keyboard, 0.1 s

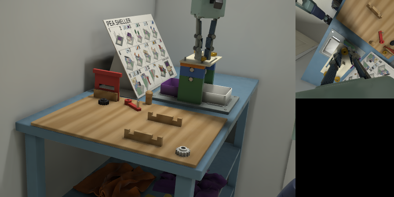R 198 214 1186, 0 100 0, -90 1 -45, 25. Base. Camera 1262, 2 31 95, 100 -6 0

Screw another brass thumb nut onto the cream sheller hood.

> f2 x25
